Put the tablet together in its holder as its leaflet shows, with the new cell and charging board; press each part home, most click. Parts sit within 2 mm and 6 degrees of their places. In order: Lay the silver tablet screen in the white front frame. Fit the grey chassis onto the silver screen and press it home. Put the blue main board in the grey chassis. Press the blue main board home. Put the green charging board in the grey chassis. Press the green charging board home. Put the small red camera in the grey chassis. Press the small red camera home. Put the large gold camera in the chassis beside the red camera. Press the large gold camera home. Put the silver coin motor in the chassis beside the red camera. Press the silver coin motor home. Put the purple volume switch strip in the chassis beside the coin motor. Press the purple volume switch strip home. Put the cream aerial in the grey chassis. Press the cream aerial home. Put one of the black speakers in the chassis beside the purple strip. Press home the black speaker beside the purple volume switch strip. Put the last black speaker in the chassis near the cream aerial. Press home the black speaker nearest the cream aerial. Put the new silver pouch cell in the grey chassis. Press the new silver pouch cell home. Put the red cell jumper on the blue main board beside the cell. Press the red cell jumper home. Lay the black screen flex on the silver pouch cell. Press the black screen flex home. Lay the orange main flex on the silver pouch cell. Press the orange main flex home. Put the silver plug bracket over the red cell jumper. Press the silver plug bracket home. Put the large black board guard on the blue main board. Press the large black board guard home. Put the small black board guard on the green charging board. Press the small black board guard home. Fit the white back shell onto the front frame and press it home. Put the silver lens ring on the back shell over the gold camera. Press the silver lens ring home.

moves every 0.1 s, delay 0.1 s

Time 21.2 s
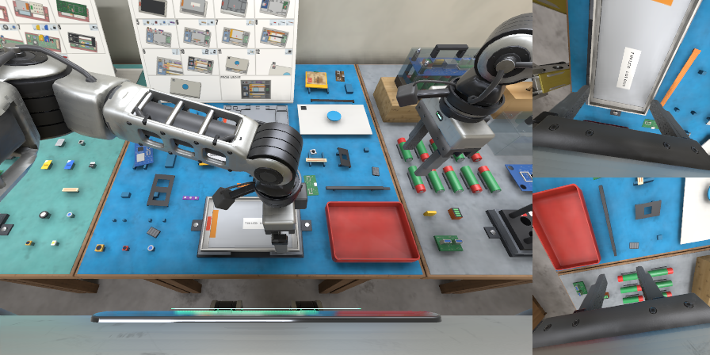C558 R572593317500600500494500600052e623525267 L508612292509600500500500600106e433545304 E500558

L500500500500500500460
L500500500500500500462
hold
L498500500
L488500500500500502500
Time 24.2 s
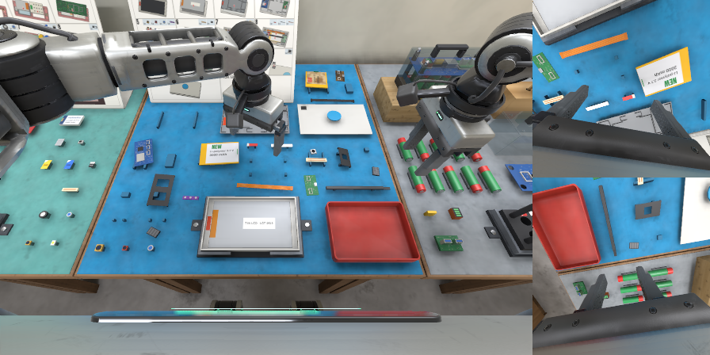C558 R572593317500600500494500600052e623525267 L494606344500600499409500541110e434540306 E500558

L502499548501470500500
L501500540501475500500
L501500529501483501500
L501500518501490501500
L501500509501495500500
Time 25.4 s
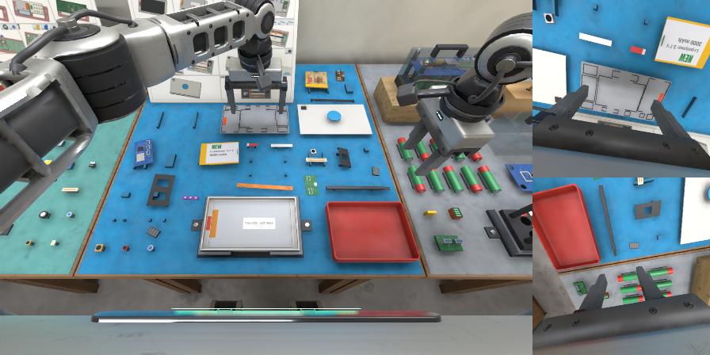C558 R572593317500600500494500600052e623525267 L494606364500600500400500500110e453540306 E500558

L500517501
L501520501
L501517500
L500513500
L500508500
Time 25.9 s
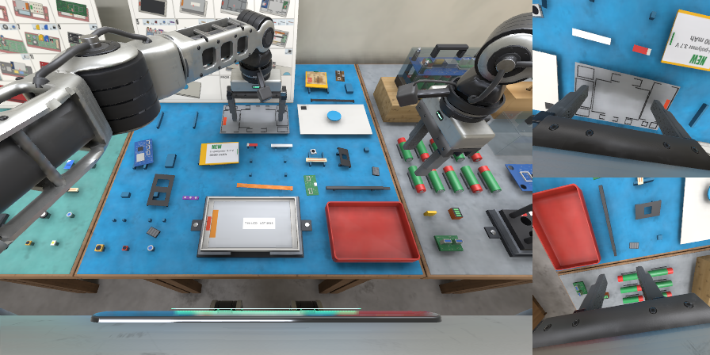C558 R572593317500600500494500600052e623525267 L494614364500600500400500499110e457544305 E500558

L500505500
hold
hold
L500501500500500500489
hold
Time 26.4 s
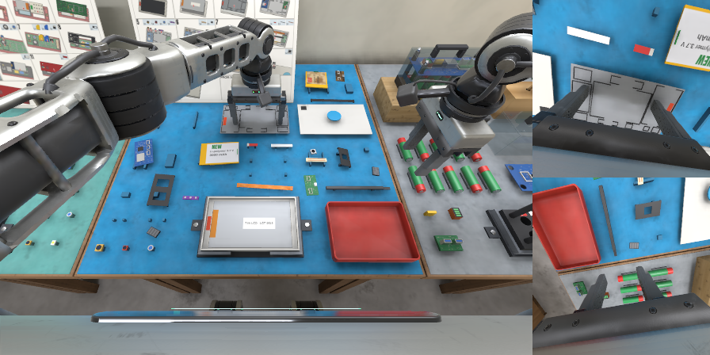C558 R572593317500600500494500600052e623525267 L494616364500600500400500499109e458545304 E500558

hold
hold
L500501500500500500496
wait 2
L500497500
L500493500
L500484497
L500478491
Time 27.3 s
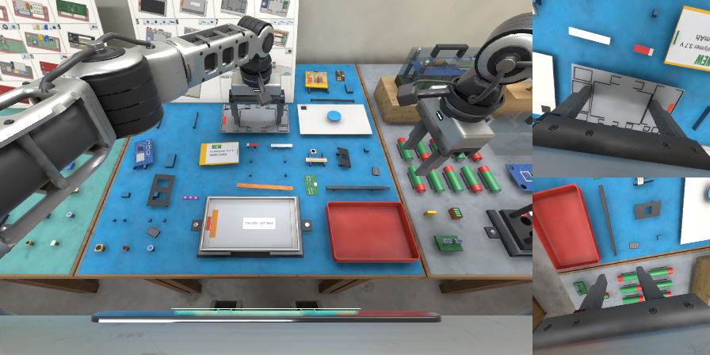C558 R572593317500600500494500600052e623525267 L494613364500600500400500499102e455543305 E500558

L500482479e465489505
L500490467500500500500
L499495459
L500497451
L500499443
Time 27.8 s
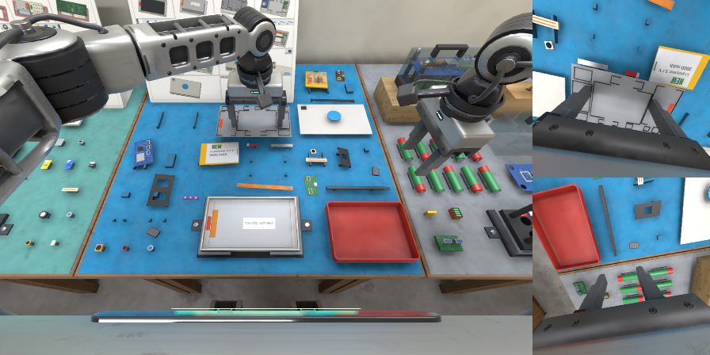C558 R572593317500600500494500600052e623525267 L494606349500600501400500499102e435540306 E500558

L500500439e473501495
L500500439e478500495
L500500439e483503495
L500501439e489504496
L500501439
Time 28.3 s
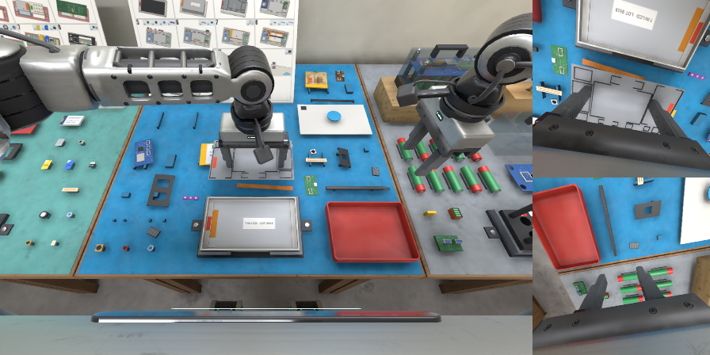C558 R572593317500600500494500600052e623525267 L494606317500600501400500499102e423542303 E500558

L501501441
L500503448
L500505459
L500509475
L500510488
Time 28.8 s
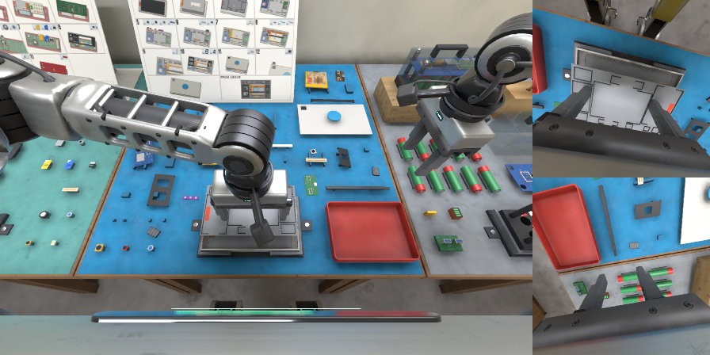C558 R572593317500600500494500600052e623525267 L494608290500600501400500499102e423547302 E500558

L500508495
L501504499500501500500
hold
L500500500
hold
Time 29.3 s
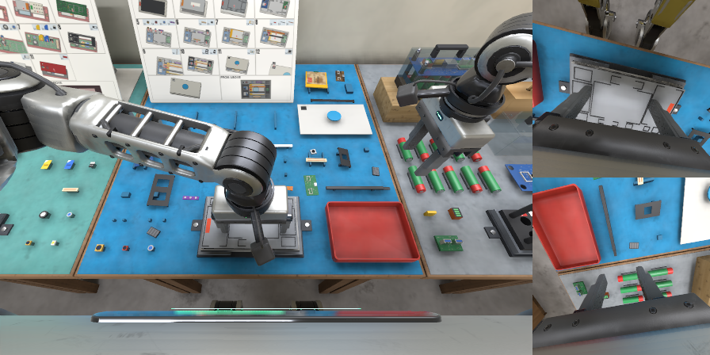C558 R572593317500600500494500600052e623525267 L494611288500600500400500500102e424548301 E500558

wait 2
L500503500500499500500
L501507500
L501508500
L500506500
L500504500
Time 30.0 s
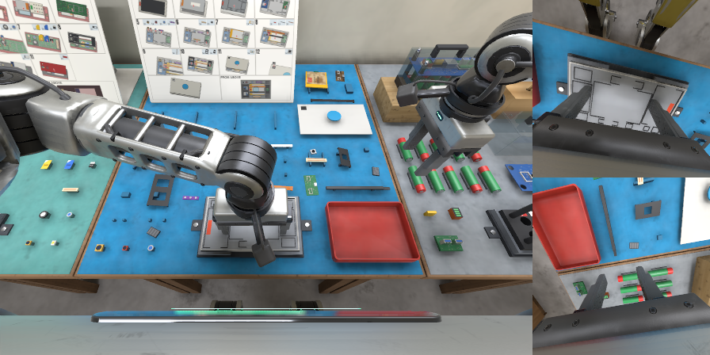C558 R572593317500600500494500600052e623525267 L494613288500600500400500499102e424549301 E500558

L500503500
L500501500
hold
hold
L500504500
L500508500
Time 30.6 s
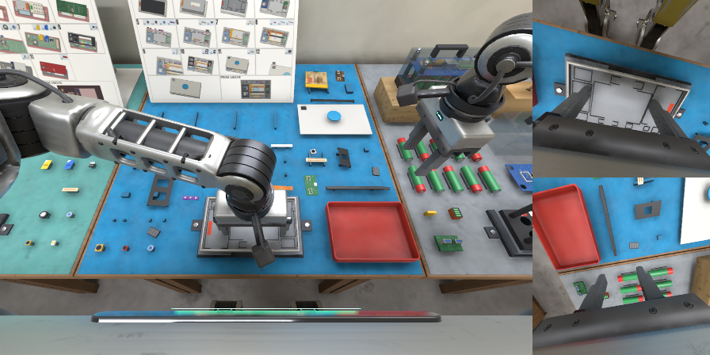C558 R572593317500600500494500600052e623525267 L494614288500600500400500499102e424550301 E500558

L500511500
L499515500e501504499
hold
L499513500
L499508500
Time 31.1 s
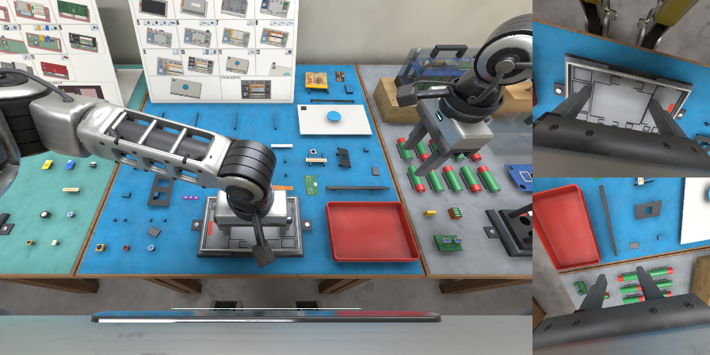C558 R572593317500600501494499600052e623525267 L495615288500600501400500499102e424549301 E500558

L499502500
L500501500
hold
hold
hold
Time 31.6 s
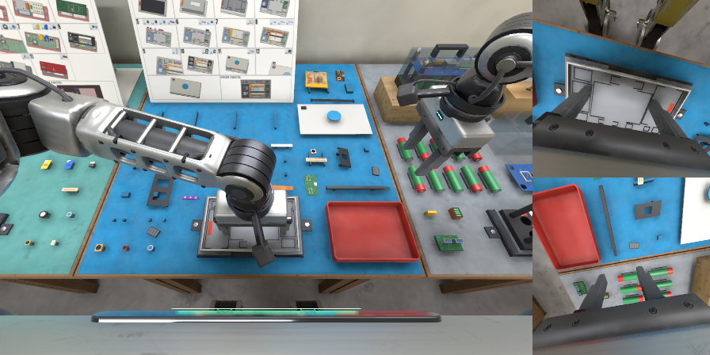C558 R572593317500600500494500600052e623525267 L495614288500600500400500499102e424549301 E500558

L500501500500500500510
L500501500500500500505
hold
L499501500
hold
L499499500
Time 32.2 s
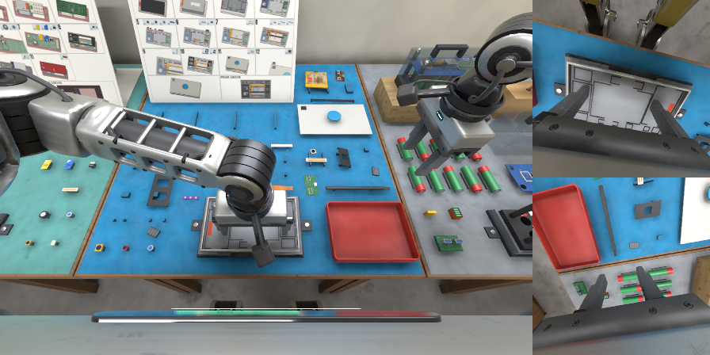C558 R572593317500600500494500600052e623525267 L494615288500600500400500499107e424549301 E500558

L499495500
L496485504500502500500
L489478509500506500460
L473482521500514500460
L458491532500522500460
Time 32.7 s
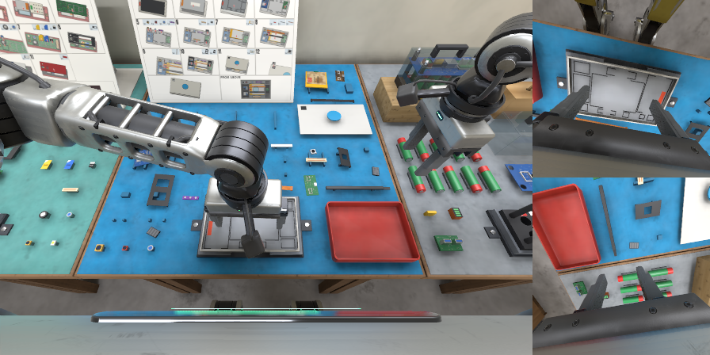C558 R572593317500600500494500600052e623525267 L488607292500600500401500510074e417543300 E500558

L451496539499526500480
L449498540500528501500
L449499540500528501500e464483478
L449500540500528500500e471485479
L449499540500528500500
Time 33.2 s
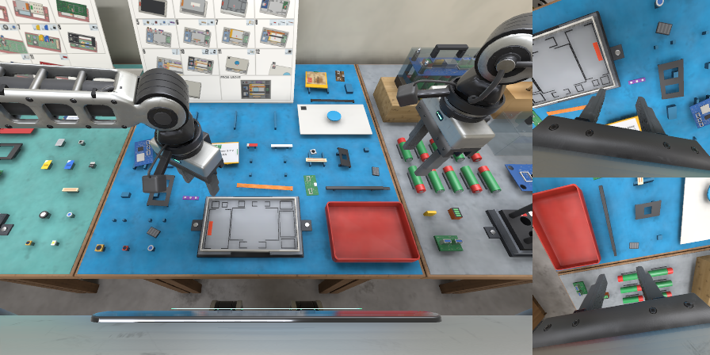C558 R572593317500600500494500600052e623525267 L461606314500600500417500556054e396534289 E500558

L449499540500528500500
L449499540500528501500
L450499539501528501500
L455499536501526500500
L461499530500522500500
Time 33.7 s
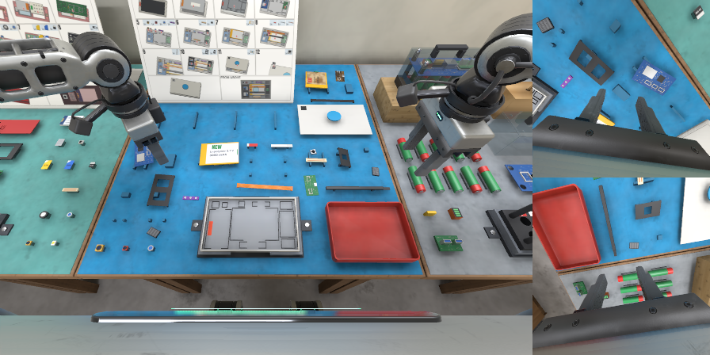C558 R572593317500600500494500600052e623525267 L434606334500600500454500589054e389532282 E500558

L472500521500516501500
L483500514500510501500
L492500507501506500500
L497500503
hold
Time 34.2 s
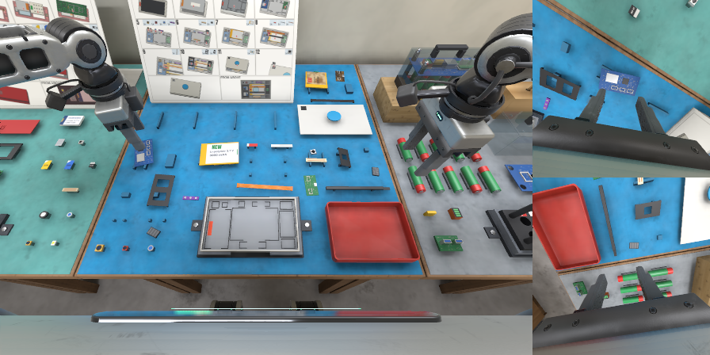C558 R572593317500600500494500600052e623525267 L425606341500600500471500596054e389532282 E500558

hold
hold
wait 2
L501509501499500500500e503500503
L502517502
L501520502
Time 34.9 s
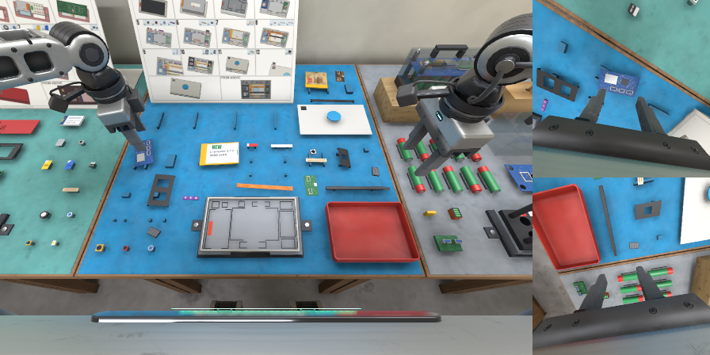C558 R572593317500600500494500600052e623525267 L426609342500600500471500596054e390533283 E500558

L500518501
L500513500
L500508500
L500504500
L500502500
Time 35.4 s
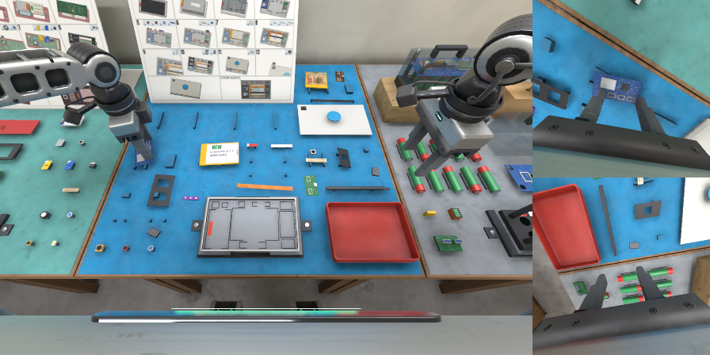C558 R572593317500600500494500600052e623525267 L426616342500600499471500596054e391536284 E500558

hold
hold
L500500500500500500490
hold
hold
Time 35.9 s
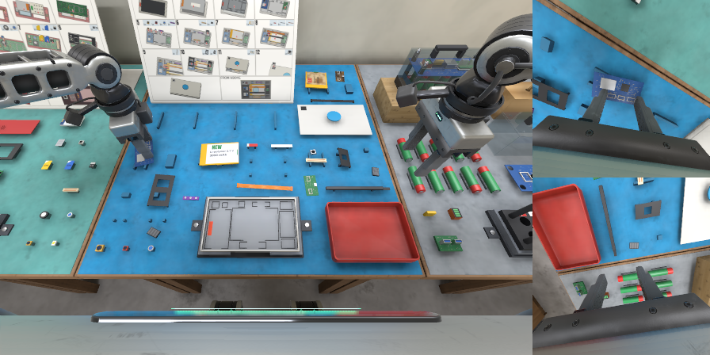C558 R572593317500600500494500600052e623525267 L426616342500600500471500596047e391536284 E500558

hold
hold
L500500500500500500495
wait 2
L500497500
L500492500
L502484498
L507479493500501500500
L520482481500503500500
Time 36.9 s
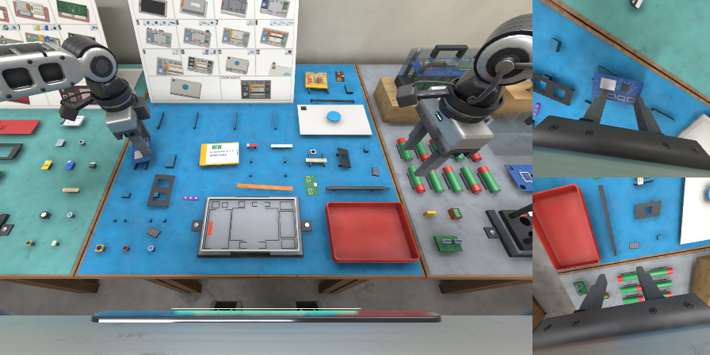C558 R572593317500600500494500600052e623525267 L427610341500600500471500596047e390534283 E500558

L532488469500505500500e497492498
L539494462500506500500
L541498460499507500500
L542500460499507500500
L542501459499507500500
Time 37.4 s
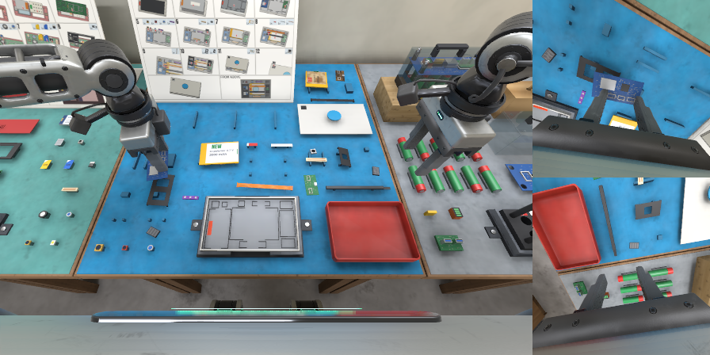C558 R572593317500600500494500600052e623525267 L447606322499600500482500598047e390531283 E500558

L542501459500507500500
L542500459500507500500
L541500460500507499500e523504519
L540500461499506499500
L536502466499505500500
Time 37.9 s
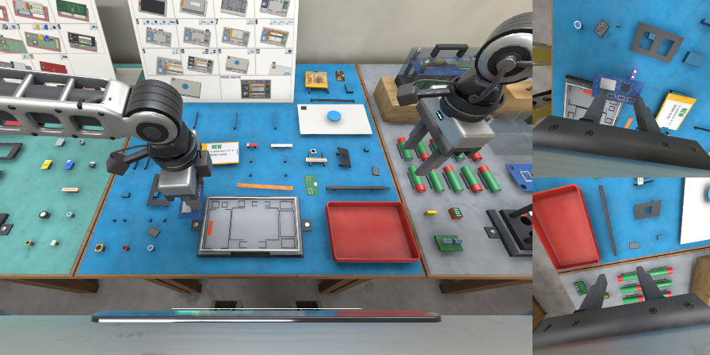C558 R572593317500600500494500600052e623525267 L470606300500600500495500600047e400535292 E500558

L529505472500505500500
L518509483
L508510492
L503508497
hold
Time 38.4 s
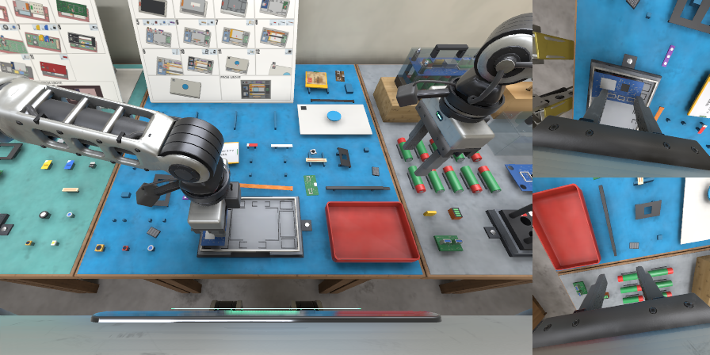C558 R572593317500600500494500600052e623525267 L479610291500600500499500600047e409539297 E500558

L500501500500501500500
hold
hold
L500500500
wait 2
L501504501499499499500
L502508502
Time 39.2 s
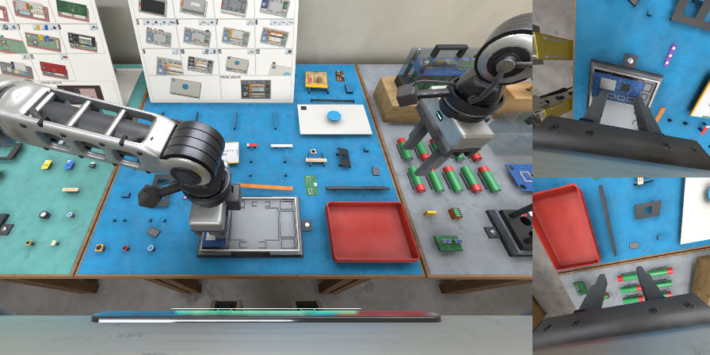C558 R572593317500600500494500600052e623525267 L479611291500600500500500600047e409540297 E500558

L501508501
L501506500
L500504500
L500502500500500500510
L500501500500500500505
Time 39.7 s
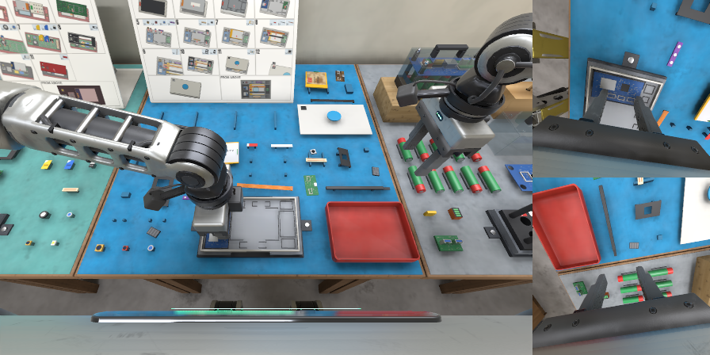C558 R572593317500600500494500600052e623525267 L479614292500600499499501600047e409542297 E500558

hold
hold
hold
L500498500
L500496500
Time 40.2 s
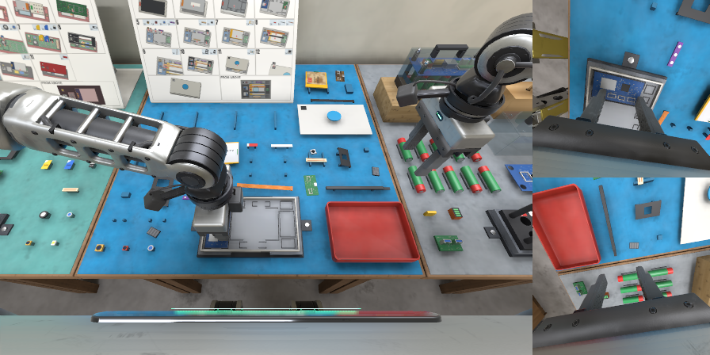C558 R572593317500600500494500600052e623525267 L479614292500600499499501600052e409542297 E500558

hold
hold
hold
L500500500500500500460
L500500500500500500460
L500500500500500500460
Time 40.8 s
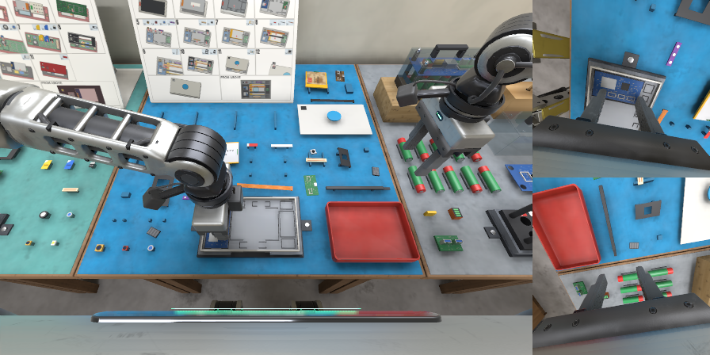C558 R572593317500600500494500600052e623525267 L479613292500600499499501600034e409541297 E500558

L500500500500500500482
hold
hold
L497500498
L492500495
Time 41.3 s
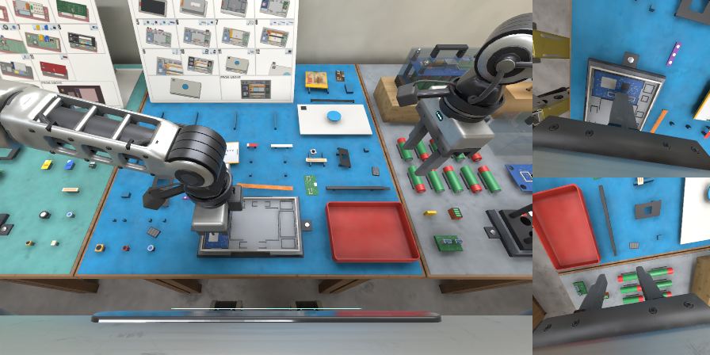C558 R572593317500600500494500600052e623525267 L479613291500600499499501600000e408541296 E500558

L490500494
L491502495
L495502497
L498502499500500501500
L499503500
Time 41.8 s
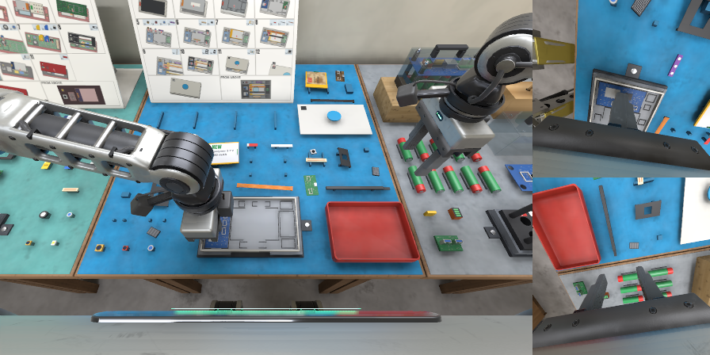C558 R572593317500600500494500600052e623525267 L475614289500600499499501600000e405541294 E500558

L500506500
L500509500
L499512500
L499514500
hold
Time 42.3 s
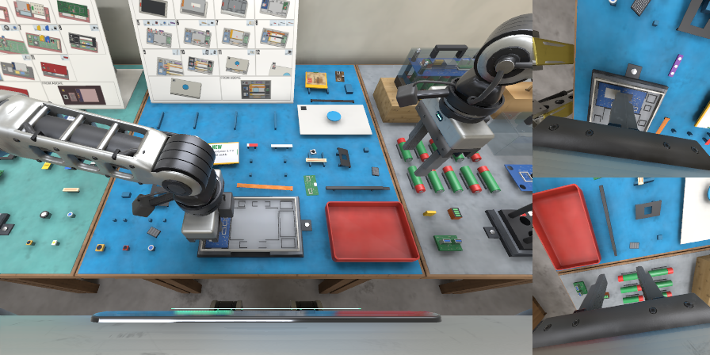C558 R572593317500600501494499600052e623525267 L475614290500600500500500600000e405542295 E500558

L499510500
L499504499
L499501499
hold
hold
